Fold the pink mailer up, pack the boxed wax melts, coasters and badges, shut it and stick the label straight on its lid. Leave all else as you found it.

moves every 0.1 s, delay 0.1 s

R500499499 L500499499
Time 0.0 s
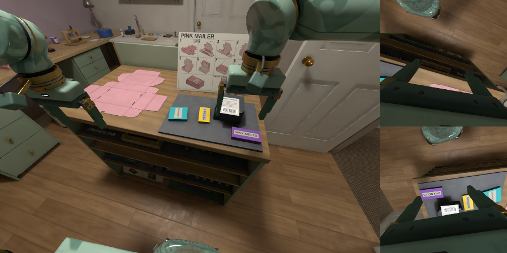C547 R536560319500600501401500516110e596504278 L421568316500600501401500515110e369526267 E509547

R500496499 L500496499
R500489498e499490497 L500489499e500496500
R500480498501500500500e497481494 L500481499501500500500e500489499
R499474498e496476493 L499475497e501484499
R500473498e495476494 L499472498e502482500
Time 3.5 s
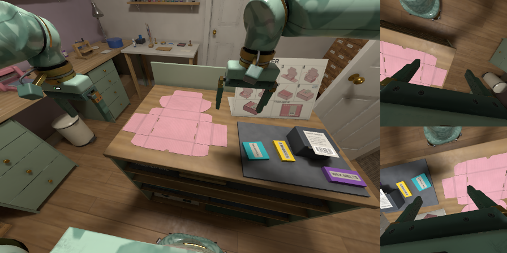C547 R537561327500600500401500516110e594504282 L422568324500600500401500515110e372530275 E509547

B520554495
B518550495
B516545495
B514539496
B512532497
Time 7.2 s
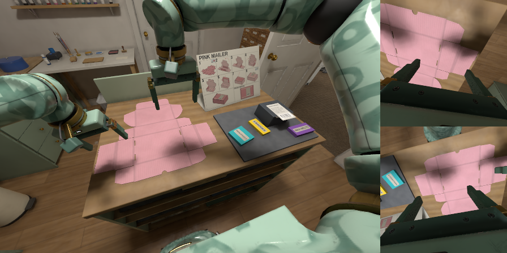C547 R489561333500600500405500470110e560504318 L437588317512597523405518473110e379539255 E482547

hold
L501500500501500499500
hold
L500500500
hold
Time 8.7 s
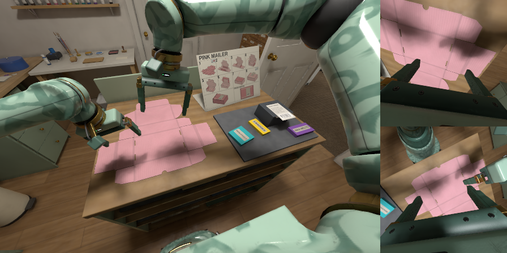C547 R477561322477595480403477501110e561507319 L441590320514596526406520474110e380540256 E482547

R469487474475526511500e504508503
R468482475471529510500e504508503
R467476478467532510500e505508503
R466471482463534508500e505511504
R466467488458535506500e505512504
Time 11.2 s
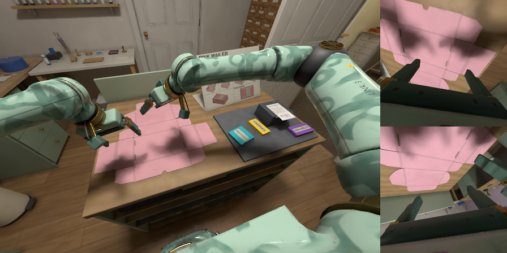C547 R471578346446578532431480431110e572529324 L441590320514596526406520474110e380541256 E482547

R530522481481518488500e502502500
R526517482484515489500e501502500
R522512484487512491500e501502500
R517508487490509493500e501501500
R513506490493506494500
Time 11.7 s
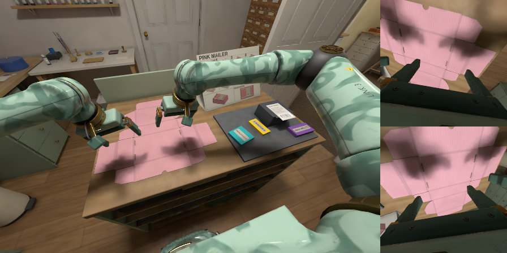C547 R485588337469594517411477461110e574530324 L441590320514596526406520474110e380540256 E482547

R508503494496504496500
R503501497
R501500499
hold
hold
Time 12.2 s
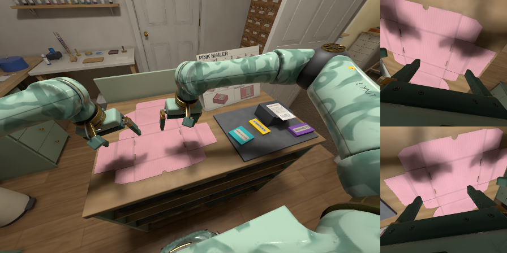C547 R488589335474596513408480467110e574529323 L441590320514596526406520474110e380540256 E482547

R500503500500500500460 L501503500500500500460
R500524501500500500460 L505523502500501500460
R501546502500501500460 L509544504500501500460
R501554502500501500460 L510553504500501500460
R500549502500500500460 L509549503500501500460
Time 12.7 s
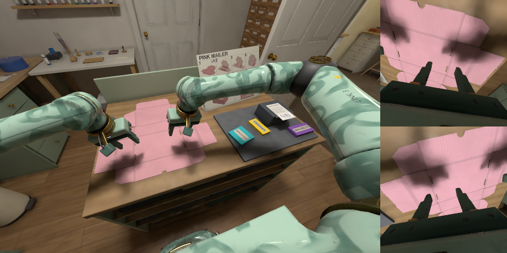C547 R488605336475596513407480468030e573539324 L444605321514596525405520475030e382549258 E482547

R500538500500500500470 L506539501501500500470
R500528499 L503528500501500500500
R501517500 L501517500
R501509500 L501509500
hold
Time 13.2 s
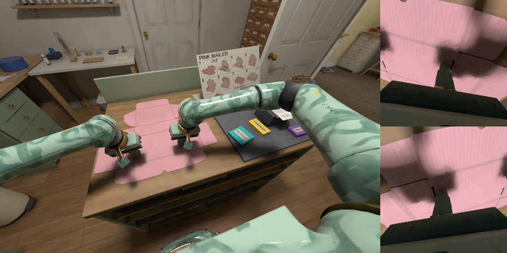C547 R488619336475596513407480468000e571547324 L446619322514596526405520476000e385558259 E482547

L500501499
hold
R500500500
hold
R500501499
R500502499
R500503499
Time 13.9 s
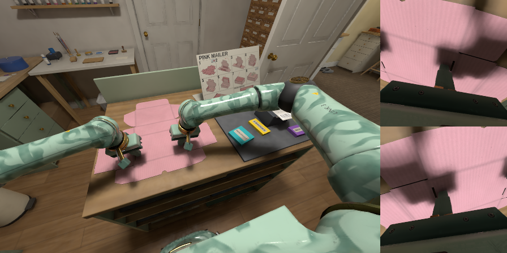C547 R488620336475596513407480468000e571548324 L446619322514596526405521476000e385558259 E482547

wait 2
L500502500
R500503499 L501503499
R504503495 L504503495
R508503491 L508503491
R511504488 L511503488
R511504487 L512503488
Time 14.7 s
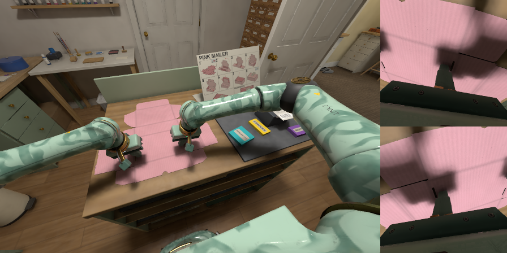C547 R490620335475596514407480468000e574548323 L447619320514596526405520476000e385558259 E482547

R511504488 L512503488
R511504488 L512503489
R508503492 L509503492
R504503496
hold
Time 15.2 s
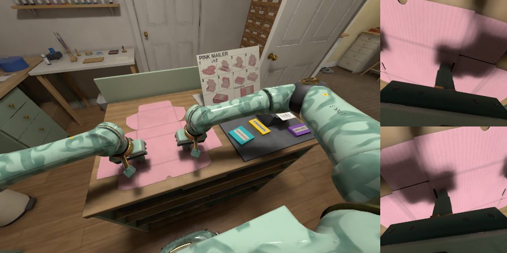C547 R494620330474596514407480468000e578548323 L452619316514596526405520476000e385558259 E482547

hold
R501495499500500500500 L501495499
R498488501499500498540 L501487498499502500500
R483483513492500491540 L505479492499514503500
R468483522484500483540 L510478484498527505500
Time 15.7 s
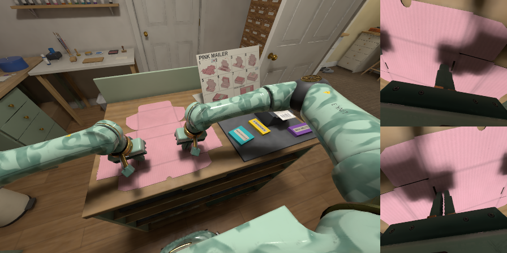C547 R491616332480597509406484469036e572544324 L452614314514596524403518483000e384555260 E482547

R463490524482499482540 L512486482497531506500
R467500520485499485534 L513496484497529506500
R473507518488500487500 L516500484497529506500
R481512512493500492500 L519502482497534506500
R488518507 L521504479497539507500
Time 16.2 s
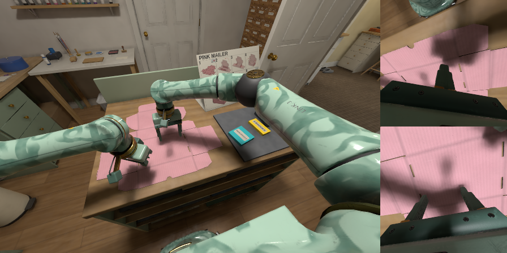C547 R476616342505598483405500470080e537545322 L460612305513599511408507539000e389552265 E482547

R496520504 L522504478497541508500
R500517502 L522504478497540509500
R501512500 L523506477497537508500
L522509479497532507500
R501512500 L517514485498520504500
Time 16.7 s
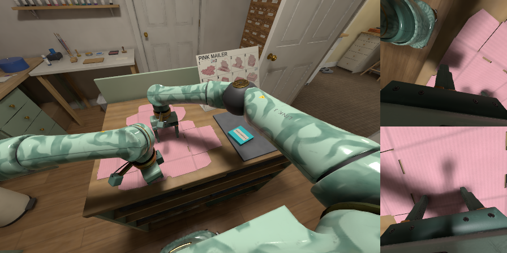C547 R474620344505599484405500470079e533548322 L472615293501600501455500589000e401553275 E482547

L511518490
L505515495
L501509499
L499504501
hold
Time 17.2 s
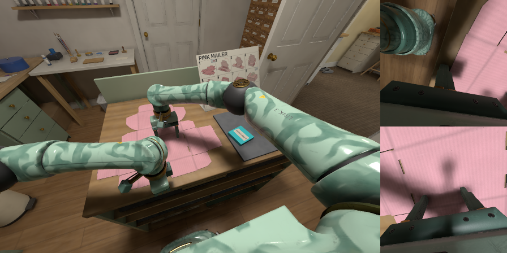C547 R474620344505599484405500470079e533548322 L475621290500600500461500592000e404557276 E482547

hold
L498501505
L497500509e500503499
L496500510
L497500507500500499500
L497499507503499492500
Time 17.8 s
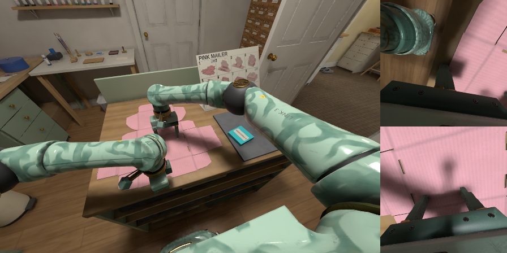C547 R474620344505599484405500470079e533548322 L475621292501600499461501592000e403558275 E482547

L497499507506499485500
R501512499499500499500 L497498505507499482500
L497498505508500483500
L497494505513505492500
L497489506518510502500
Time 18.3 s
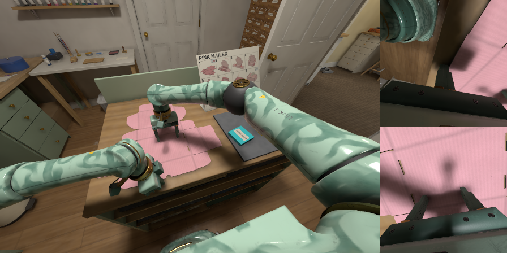C547 R474620344505599484404500471079e534548322 L474619292526596512464498593000e391567262 E482547

L497483509520507507500
L496479513519502508500
L495477519517498512500
L493478526514496516500
L492483532511494518500
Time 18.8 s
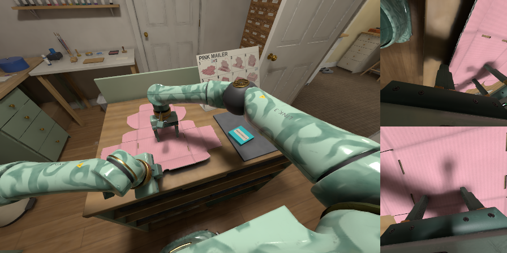C547 R474620345505599485404500471080e534548322 L472609298509591539473464589000e395560269 E482547

L490490537509493517500
L488498539507494514500e520491516
L488506538506495511500e514502508
L488518534505497507500
L490522529504499503500
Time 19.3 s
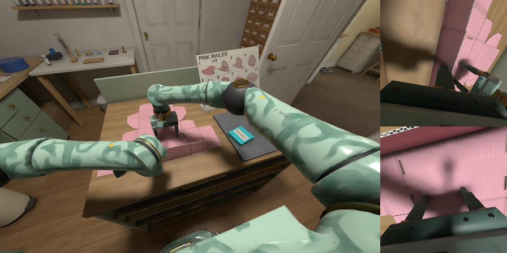C547 R474621345505599485404500471080e533548322 L467610316485585550475447581000e404556276 E482547

L493517517502500501500
L496506504500497499500
L496494488496483491500
L494485473491468483500
L491484463488461479500
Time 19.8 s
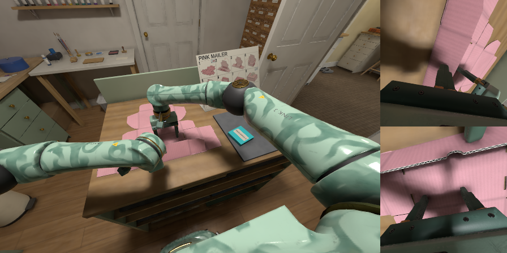C547 R474620344505599485404500471080e533548322 L465610314484589543451455575000e402556275 E482547

L488489460488460478500
L483497461488459478500
L477503463488459477500
L471508468487459477500
L465511474487459478500
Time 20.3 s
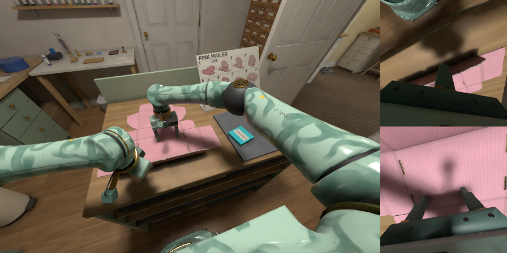C547 R474620344505599485404500471080e533548322 L455609294503599516403499523000e385554260 E482547

L462513479488459478500
L462513486489463479500
L470511505493477487500
L481507524498492495500
L490499535500499497500
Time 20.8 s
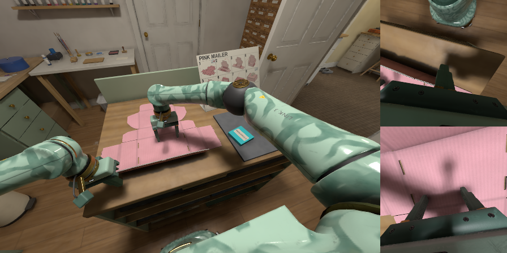C547 R474620345505599485404500471080e534548322 L438614293526596508408527471000e372557238 E482547

L494491536501500497500
L500488533501500497500
L507489530502500497500
L514492525502500496500
L520494521502500496500
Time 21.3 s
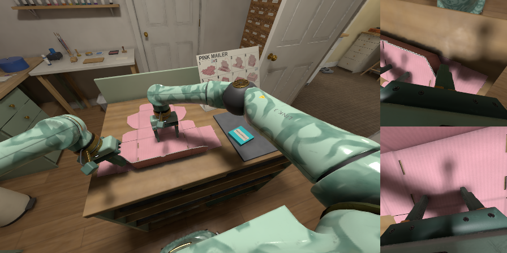C547 R474620344505599485404500471080e533548322 L440610309532594510410533472000e376557247 E482547

L524497516501500496500
L526500511501500496500
L527502504502500496500
L527504499502500497500
L525507493501499497500
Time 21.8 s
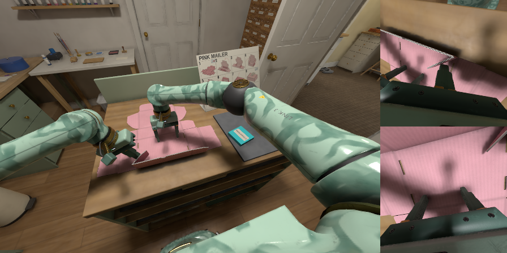C547 R474620345505599485404500471080e533548322 L453610313538592512412540473000e382560254 E482547

L517506491501500498500
L488494502499501503500
L458483517497503510500
L443483529496504514500
L443491534495504516500
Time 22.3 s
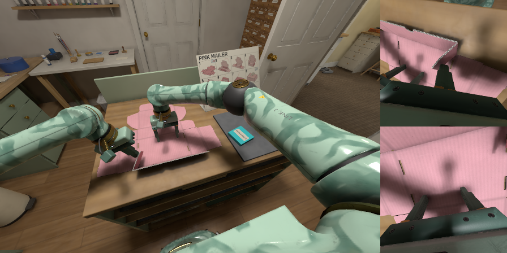C547 R474620345505599485404500471080e533548322 L443606317528596509408529475000e381554256 E482547

L444501538495504517500
L446509541496504518500
L453520541496504515500
L463528537497503511500
L476532525
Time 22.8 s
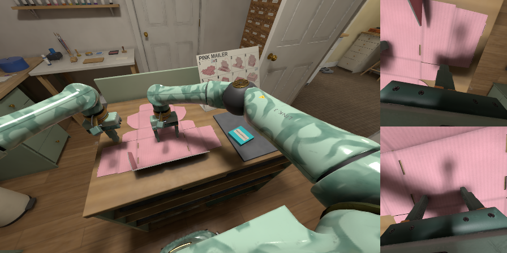C547 R474620344505599484404500471080e533548321 L418612337503600500402503480000e393552269 E482547

L488529514501500503500
L495520506501500502500
L499511502
L500505501
hold
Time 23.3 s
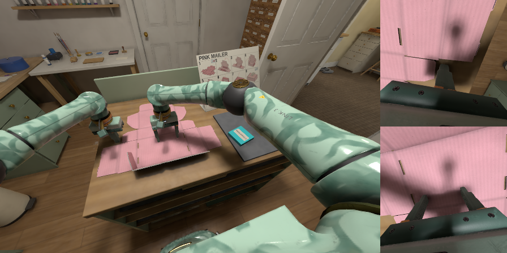C547 R474620345505599485404500471080e533548322 L415621341500600500402500480000e397556271 E482547

hold
R502513497 L504501507500502500500
R502514498 L508500513500503500500
L508500512
L505500506501501500500
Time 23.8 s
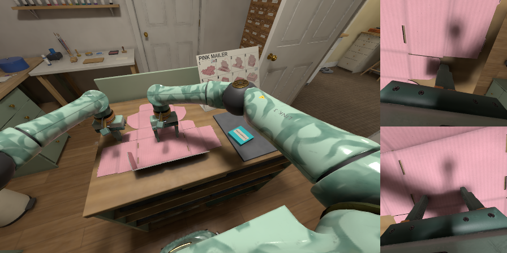C547 R474620345505599485404500471079e533548322 L417621344499600500401499483000e401556274 E482547

L504500504508500502500
R502514497 L504499504515500504500
L504499502519500504500
L505498501519500502500
L506494501514495493500
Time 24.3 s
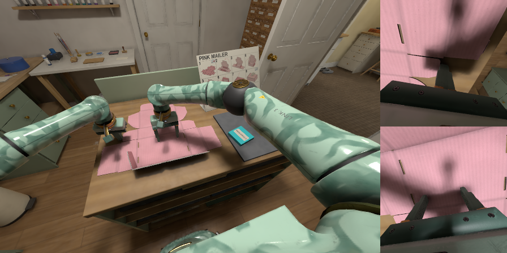C547 R474620345505599485404500471079e534548322 L417620345492597525402497482000e391558266 E482547

L507490501508491483500
L509485502505493479500
L512481503504497479500
L518480505499501479500
L523483507493504479500
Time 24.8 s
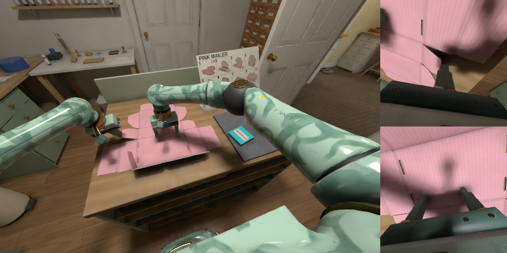C547 R474621345505599485404500471079e534548322 L421612346521592533408530474000e385558259 E482547

L530487509490506481500
L531490511490507484500
L531497510491506490500
L530504510493504496500
L528512509495502504500
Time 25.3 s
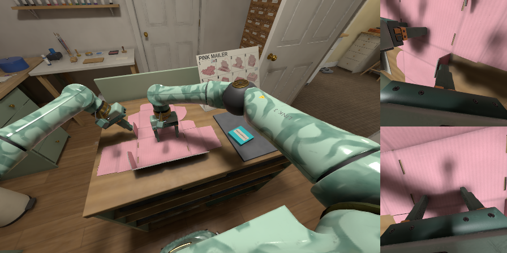C547 R474620345505599485404500471079e533548322 L437608350545588514415547476000e398558271 E482547

L524518508496500510500
L520525507496500514500
L512525504496500515500
L492500495497501512500
L471472485498502509500
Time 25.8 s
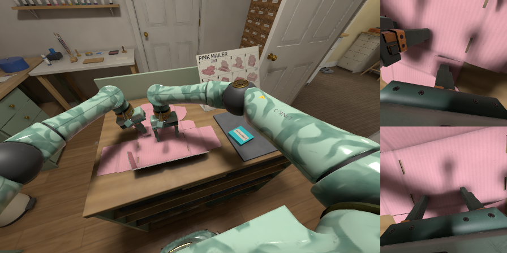C547 R473620344505599485404500471079e533548321 L444616351524597507407525475000e408557278 E482547

L459466474498503508500
L456475466497503508500
L457489459497503508500
L457500454497504508500
L457507452497504508500
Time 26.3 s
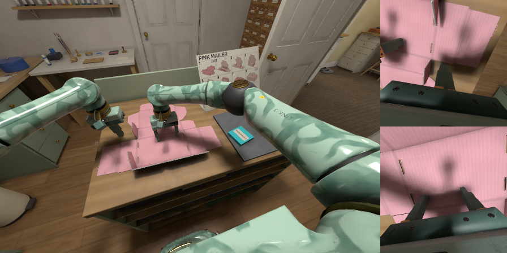C547 R474621345505599485404500471079e533548322 L422606333509600503403510479000e387550265 E482547

L458510453497503508500
L461517459497502506500
L465525467498502503500
L476529480
L488526492
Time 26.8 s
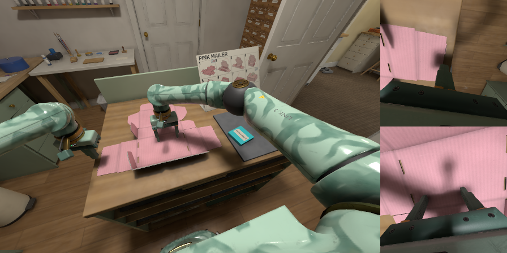C547 R474620345505599485404500471079e534548322 L404616314501600501401501483000e375553247 E482547

L496518498
L499510500
hold
hold
L500501501
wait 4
L500502501
hold
hold
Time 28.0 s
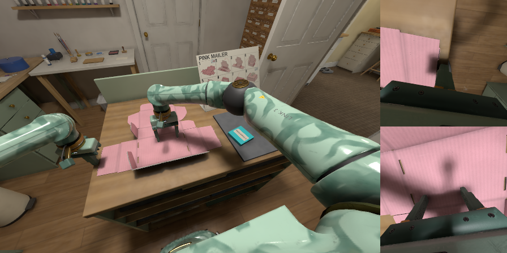C547 R474621345505599485404500471079e533548322 L403621313500600500401500483000e375555247 E482547

L503501505
L507500509500501500500
L507500509
L505500505501501501500
L504500504508500502500
L504499504515500503500
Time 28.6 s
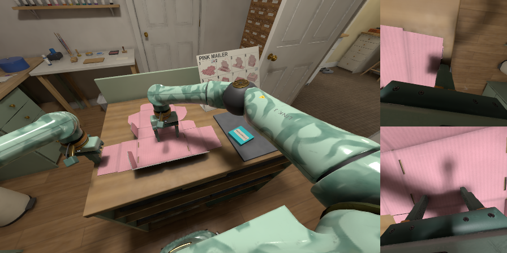C547 R474620345505599485404500471079e534548322 L404621315498600501401498484000e376555248 E482547

L504499503519501504500
L505497503519500502500
L506491502514495494500
L507483502508491484500
L510474504505493480500
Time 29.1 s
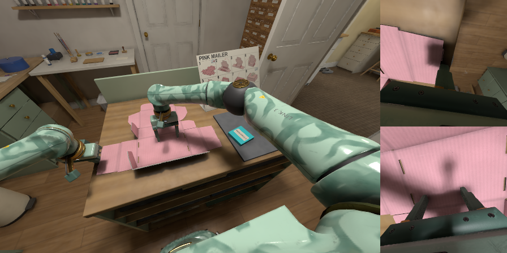C547 R474620345505599485404500471079e534548322 L405618315498596529402504478000e371556235 E482547

L513467505504497481500e493487487
L519463507499501483500
L524462509492503485500
L531464511487505490500
L536466513485505495500
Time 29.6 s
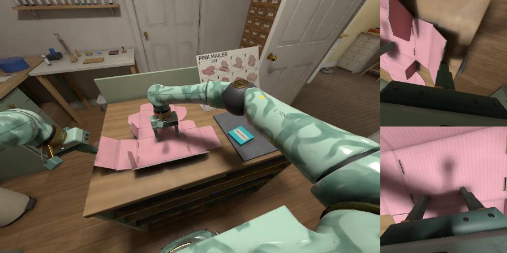C547 R474620345505599485404500471079e533548322 L413600317525593525408531475000e371549240 E482547

L542472514487504501500
L546478514489503505500
L548486515492501509500
L549493515495500512500
L548501515497500514500
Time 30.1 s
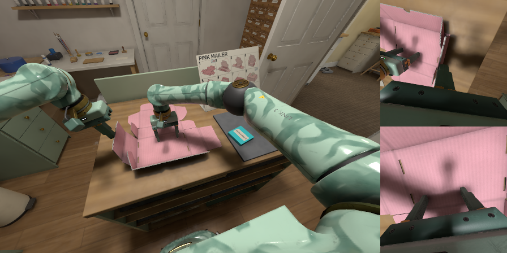C547 R474620345505599485404500471079e533548322 L436588324518598505405519474000e386538265 E482547

L542506513497500513500
L517496506498500508500
R504510497499500500460 L492482499
R512488497499500502460 L484473497
R523464495500500505460 L494474496500504499540
